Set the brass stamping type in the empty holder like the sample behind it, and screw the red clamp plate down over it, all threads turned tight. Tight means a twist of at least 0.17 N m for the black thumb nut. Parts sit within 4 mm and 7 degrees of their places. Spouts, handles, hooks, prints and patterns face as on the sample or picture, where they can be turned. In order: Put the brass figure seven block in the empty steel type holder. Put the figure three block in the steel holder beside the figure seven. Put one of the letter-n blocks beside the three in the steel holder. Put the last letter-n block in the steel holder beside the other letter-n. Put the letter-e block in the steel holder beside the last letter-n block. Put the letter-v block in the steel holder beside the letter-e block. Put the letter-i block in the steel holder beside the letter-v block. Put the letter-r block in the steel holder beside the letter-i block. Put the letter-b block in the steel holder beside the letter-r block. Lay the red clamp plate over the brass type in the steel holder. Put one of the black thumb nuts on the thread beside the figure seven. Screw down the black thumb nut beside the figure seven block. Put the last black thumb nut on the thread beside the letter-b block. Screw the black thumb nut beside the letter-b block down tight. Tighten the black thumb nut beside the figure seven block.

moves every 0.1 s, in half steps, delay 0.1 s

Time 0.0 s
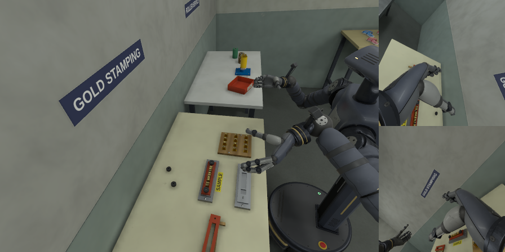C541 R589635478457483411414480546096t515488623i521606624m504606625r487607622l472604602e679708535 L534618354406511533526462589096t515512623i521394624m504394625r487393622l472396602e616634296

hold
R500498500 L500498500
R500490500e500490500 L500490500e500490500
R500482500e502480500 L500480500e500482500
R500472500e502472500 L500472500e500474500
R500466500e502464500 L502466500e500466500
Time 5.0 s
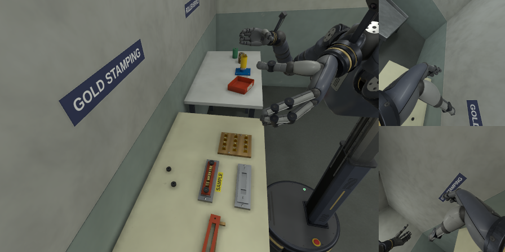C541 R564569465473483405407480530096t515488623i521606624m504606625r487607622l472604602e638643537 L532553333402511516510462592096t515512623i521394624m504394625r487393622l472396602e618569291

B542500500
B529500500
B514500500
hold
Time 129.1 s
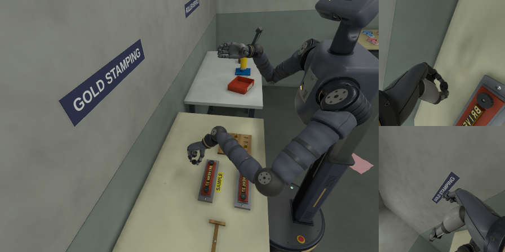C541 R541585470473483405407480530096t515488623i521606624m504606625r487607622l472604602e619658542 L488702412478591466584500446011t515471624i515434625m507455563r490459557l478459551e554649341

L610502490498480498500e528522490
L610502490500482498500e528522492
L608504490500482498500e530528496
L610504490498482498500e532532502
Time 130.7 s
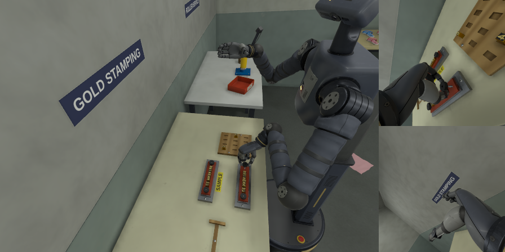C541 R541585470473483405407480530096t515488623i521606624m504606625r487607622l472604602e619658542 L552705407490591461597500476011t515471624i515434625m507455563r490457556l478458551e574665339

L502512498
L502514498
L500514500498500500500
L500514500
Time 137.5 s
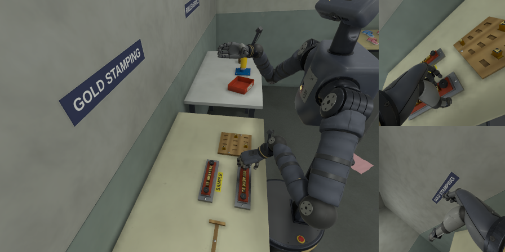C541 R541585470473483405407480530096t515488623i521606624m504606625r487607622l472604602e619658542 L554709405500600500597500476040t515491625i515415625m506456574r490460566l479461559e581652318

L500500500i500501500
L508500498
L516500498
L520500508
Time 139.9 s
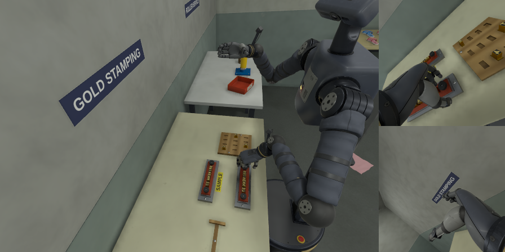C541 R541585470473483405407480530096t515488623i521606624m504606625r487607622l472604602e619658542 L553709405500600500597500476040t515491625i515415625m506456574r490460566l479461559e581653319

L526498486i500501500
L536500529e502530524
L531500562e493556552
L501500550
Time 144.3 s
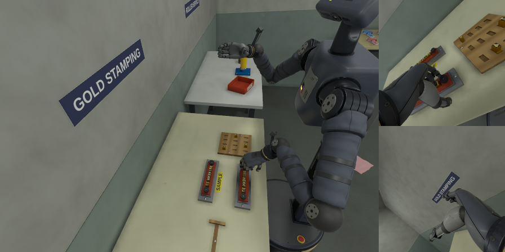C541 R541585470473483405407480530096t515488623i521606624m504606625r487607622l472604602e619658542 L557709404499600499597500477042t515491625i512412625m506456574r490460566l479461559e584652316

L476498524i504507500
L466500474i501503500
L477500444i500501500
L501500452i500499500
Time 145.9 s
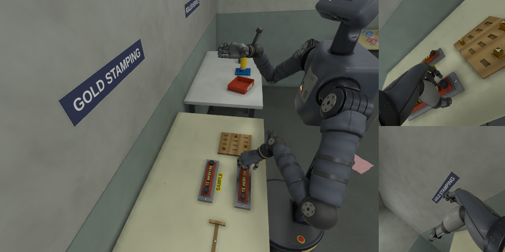C541 R541585470473483405407480530096t515488623i521606624m504606625r487607622l472604602e619658542 L554709405500600500597500476039t515491625i516416625m506456574r490460566l479461559e582653318

hold
L498502500500488500500t500494500i500509500
L496502500500474500500t500490500i500511500
L496500502500470500500t500490500i500505500
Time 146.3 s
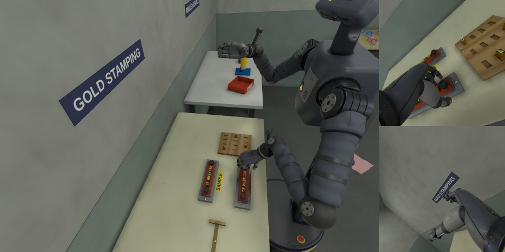C541 R541584470473483405407480530096t515488623i521606624m504606625r487607622l472604602e619658542 L554709405500600500598500479037t515490625i515418625m506456574r490460566l479461559e583654319

L496500502500470500500t500497500i500504500
L496500502500470500500t500497500
L498502500500470500500t500498499i500505499e502526530
L498502500498470500500i500501500
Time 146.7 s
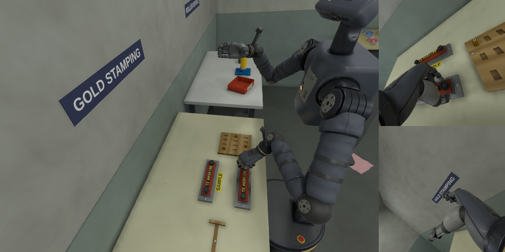C541 R541585470473483405407480530096t515488623i521606624m504606625r487607622l472604602e619658542 L553709406500600500600500505024t515481625i516427625m506456574r490460566l479461559e585661325

L496500502498470500500t500499500
L496500502500470500500
L496502500500472500500
L498500500500482500500
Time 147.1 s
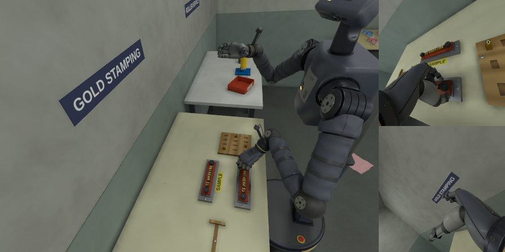C541 R541585470473483405407480530096t515488623i521606624m504606625r487607622l472604602e619658542 L552710406500600500596500528022t515479625i516427625m506456574r490460566l479461559e586666332

hold
hold
hold
Lt500495500i500504500
Lt500494500i500505500
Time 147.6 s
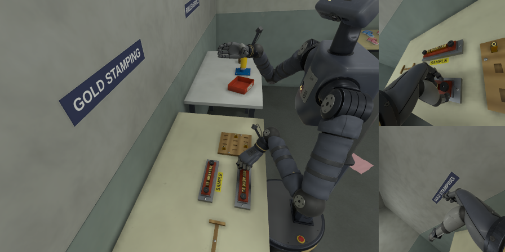C541 R541585470473483405407480530096t515488623i521606624m504606625r487607622l472604602e619658542 L552710406500600500594500533022t515479625i516427625m506456574r490460566l479461559e586668334

Li499505500
Lt499495500i499505500
Lt500495500i500505500
Lt500500499i501506500
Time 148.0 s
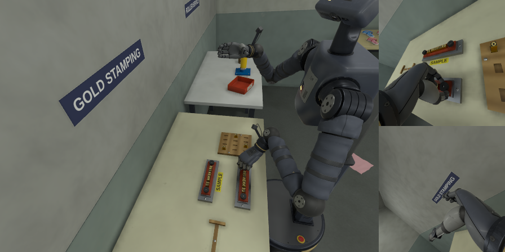C541 R541585470473483405407480530096t515488623i521606624m504606625r487607622l472604602e619658542 L552710406500600500595500533013t515473625i515433626m506456574r490460566l479461559e586668334

Lt501484495i502516495m500500499r500500499
Lt503468487i505530486m500500497r500500497l500500498
L500500500500504500500t505457478i508540477l501500497
L500500500500522500500i507539479m500500497r500500497
L502500500500540500500t505458479i507538479m500500497r500500497l501499497e483464460
L500498498500550500500m500500497r500500497
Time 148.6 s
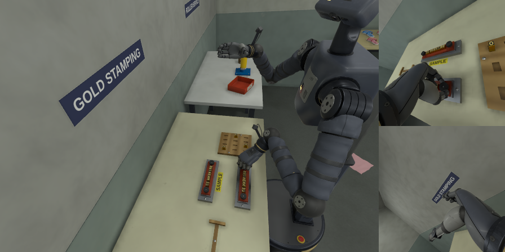C541 R541585470473483405407480530096t515488623i521606624m504606625r487607622l472604602e619658542 L552710406500600500597500526009t517471624i516436625m506456571r490460563l479461557e586667332

L500500498500552500500t502460480m500500497r500500497l500500498
L500500500500550500500i508539479m500500497r500500497l500500498
L500498504502550500500
L500498504502552500500t496460480i508539478m500500497r500499498l500499498
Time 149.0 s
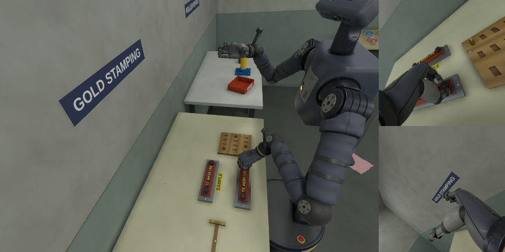C541 R541584470473483405407480530096t515488623i521606624m504606625r487607622l472604602e619658542 L552710405500600499599500489008t522469624i515436625m506456567r491460559l479461554e583657322

L500498506502552500500
L500498506502552500500t492462480i508540478m500499498l500499499
L502498506502552498500m500499498r499499499l500499499e480450474
L502500506502552498500
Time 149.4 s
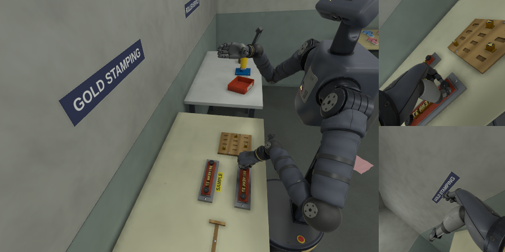C541 R541585470473483405407480530096t515488623i521606624m504606625r487607622l472604602e619658542 L551710405500600499588500453008t525468624i515436625m506456564r491459557l479460552e580647314

L502498506502550500500t490462481r499499499l500499499
L504498506502532500500
hold
Lt487463480i508541477r500498499
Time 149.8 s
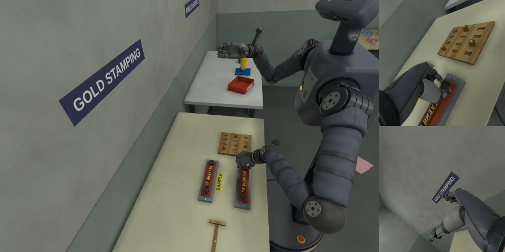C541 R541585470473483405407480530096t515488623i521606624m504606625r487607622l472604602e619658542 L551710405499600500570500428007t527468623i515436625m506455562r490458556l478458551e577639310

L504498508500504498500
hold
Lt486463480
L500500502500500500500
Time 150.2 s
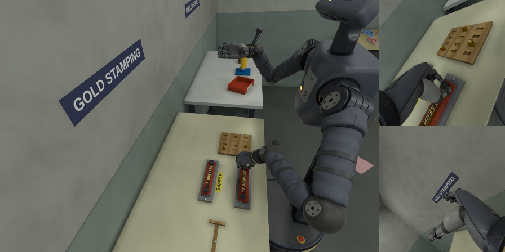C541 R541585470473483405407480530096t515488623i521606624m504606625r487607622l472604602e619658542 L551710405500600499569500428007t526468623i515435625m506455562r490457556l478458550e577639310

hold
hold
Lt485463480i508542476
L500500500500500500500
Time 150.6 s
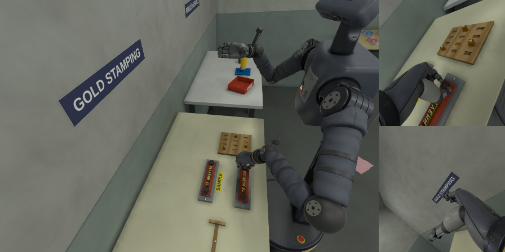C541 R541584470473483405407480530096t515488623i521606624m504606625r487607622l472604602e619658542 L551710405500600499570500429007t526468623i515435625m506455562r490457555l478458550e577639310

hold
hold
hold
Lt488464481i508541477
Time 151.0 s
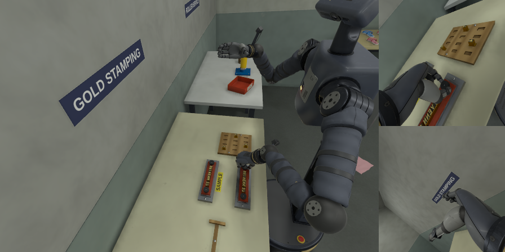C541 R541584470473483405407480530096t515488623i521606624m504606625r487607622l472604602e619658542 L551710405499600499571500429007t526468623i515435625m506455562r490457555l478458550e577639310

Lt495482494i504521493
Lt499500500i500499500
Lt499502500i500498500
Lt498502500i500497500
Lt497503500i500497500
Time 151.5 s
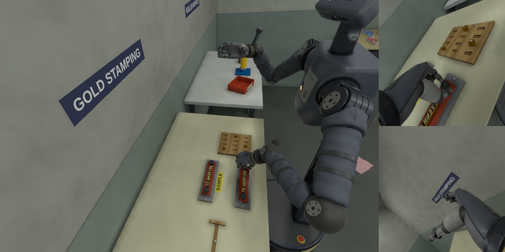C541 R541585470473483405407480530096t515488623i521606624m504606625r487607622l472604602e619658542 L551710405499600499570500429010t528469623i515434625m506455562r490457555l478458550e577639310

Lt494510500i500493500m500501503r500502502l500501502
Lt490511501i500493500m500501506r500501504l500501503
Lt491506501i500497500r500502507l501502506
Li500501500m500500506l500501504
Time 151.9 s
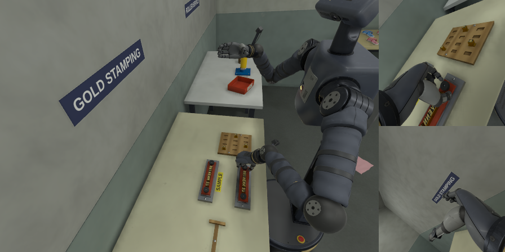C541 R541585470473483405407480530096t515488623i521606624m504606625r487607622l472604602e619658542 L551710405500600499570500429023t520479624i515426625m506456567r490458559l478459553e577639310

Lt497499500m500500506r500500504l500500502
Lr500500502l500500502
Lr500500502
Lm500500501
Lr500500501l501500502
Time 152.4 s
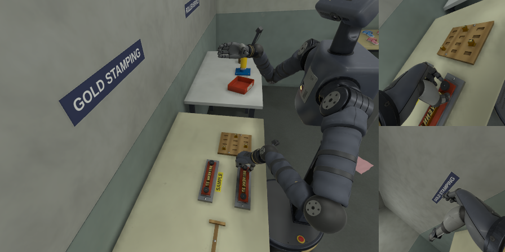C541 R541585470473483405407480530096t515488623i521606624m504606625r487607622l472604602e619658542 L551710405500600499570500429022t516479624i515427625m506456573r490459565l478460558e577639310

Lr500501501
L502492502500502500500
L504480504502504500500l500501501
L500474490502498498500
L491476464500488498500
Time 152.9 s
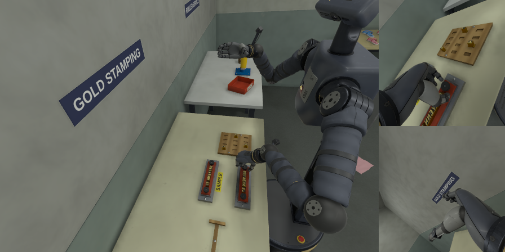C541 R541585470473483405407480530096t515488623i521606624m504606625r487607622l472604602e619658542 L551709405500600499569500428022t516479624i515427625m507457574r490460566l479460559e577638310

L485484450500478500500
L489492452500468500500
L489496456500464500500
L489498462500462500500
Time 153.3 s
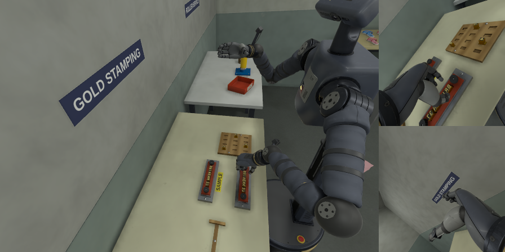C541 R541584470473483405407480530096t515488623i521606624m504606625r487607622l472604602e619658542 L549704396500600500579500439022t516479624i515427625m507457574r490460566l478461560e581631305

L490500466500462500500
L492500468498462500500
L494500466498464500500
L494500468500464502500
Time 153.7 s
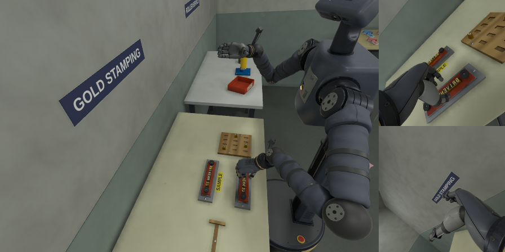C541 R541585470473483405407480530096t515488623i521606624m504606625r487607622l472604602e619658542 L547704388500600500593500464022t516479624i515427625m507457574r490460566l478461560e584630303

L492500468500462502500
L492500468500462500500
L492500468498464500500
L492500466498464500500e496500502
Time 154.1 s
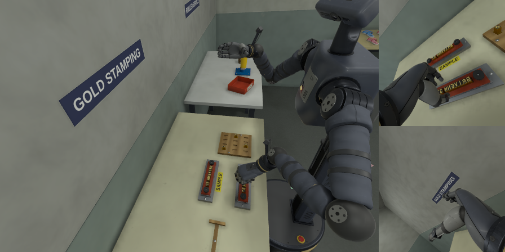C541 R541585470473483405407480530096t515488623i521606624m504606625r487607622l472604602e619658542 L546704382500600500599500489022t516479624i515427625m507457574r490460566l478461560e585631303

L489502464500464500500
L489502458500462500500
L489508454500466500500
L487516452498474500500
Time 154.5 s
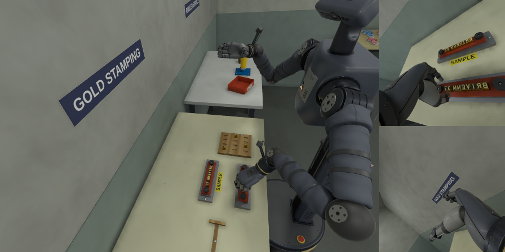C541 R541585470473483405407480530096t515488623i521606624m504606625r487607622l472604602e619658542 L543704373500600500598500520022t516479624i515427625m507457574r490460566l478461560e585630303

L492522466498484498500
L498526486
L500520498500500500500
hold
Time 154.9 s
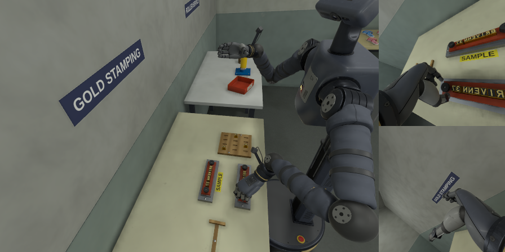C541 R541585470473483405407480530096t515488623i521606624m504606625r487607622l472604602e619658542 L542709366500600500594500533022t516479624i515427625m507457574r490460566l478461560e586630302

hold
hold
Lt499496500i500504500
hold
Lt500496500i500505500
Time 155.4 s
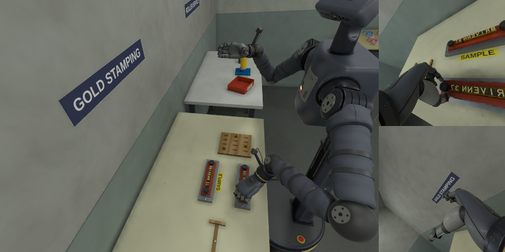C541 R541585470473483405407480530096t515488623i521606624m504606625r487607622l472604602e619658542 L542710366500600500595500533021t515478624i515428625m507457574r490460566l478461560e586630302

Lt500496500i500504500
Lt500496500i500504500
Lt500496500i500505500
Lt500500499i500501500
Lt502483495i503517495m500500499r500500499l501499498
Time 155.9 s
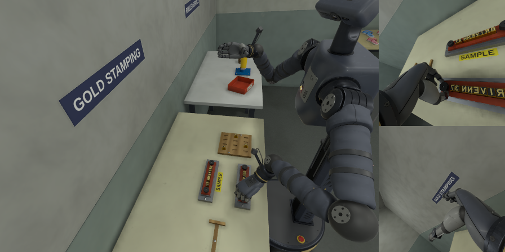C541 R541585470473483405407480530096t515488623i521606624m504606625r487607622l472604602e619658542 L542710366500600500595500533013t515473624i515434626m507457574r490460566l478461560e586630302

Lt504467487i506532486m500500497r500500497l501500497
Lt505458480i508540478l501500497
L500500500500514500500m500500497r500500497l501500497
L500500502500534500500t506459479i508539478m500500497r500500497
L500498500500546500500m500500497l500500498
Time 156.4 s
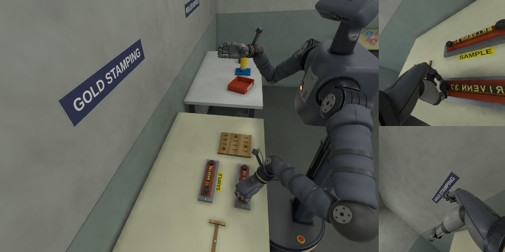C541 R541585470473483405407480530096t515488623i521606624m504606625r487607622l472604602e619658542 L542710366500600500597500525009t515471624i515436625m507456570r490460562l479461556e586629302

L500498500502550500500t505459480m500500497r500500497l500500498
L498500502502552500500
L498498502500552500500m500500497r500499497l500499498
L500498504500550500500
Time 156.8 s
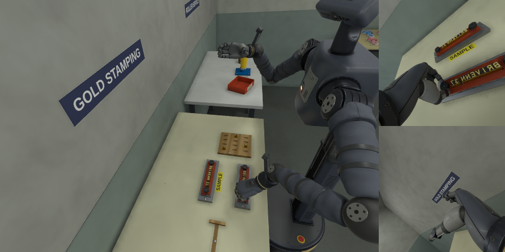C541 R541584470473483405407480530096t515488623i521606624m504606625r487607622l472604602e619658542 L542710365500600499599500488008t522470624i515436625m507456567r490460559l479461554e588619298

L500500506502550500500t495461480i508540477m500500497l500499498
L500498506502552500500
L500498508502554500500t493462480m500499498r500499499l500499499
L502500508502552498500
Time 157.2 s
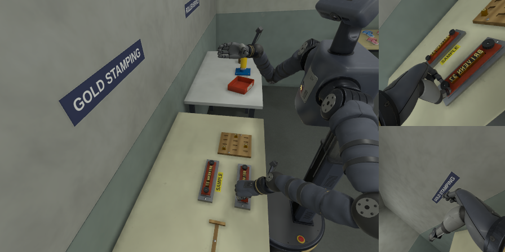C541 R541585470473483405407480530096t515488623i521606624m504606625r487607622l472604602e619658542 L542710365500600499588500452008t525469623i515436625m507456563r490459557l478459552e589612296

L504500506502550498500t491462480r499499499l500499499
L502498508502540500500
hold
Lt489463481i508541477r500498499
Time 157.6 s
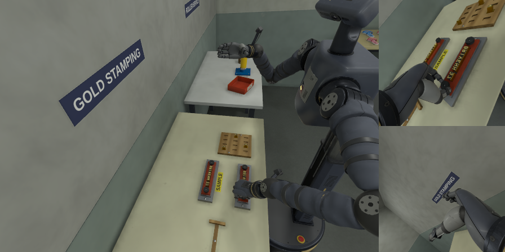C541 R541585470473483405407480530096t515488623i521606624m504606625r487607622l472604602e619658542 L541710365500600499570500428008t526468623i515436625m507455562r490458556l478458551e589609296

hold
hold
L500500502500500500500t487463481i508541476
hold
hold
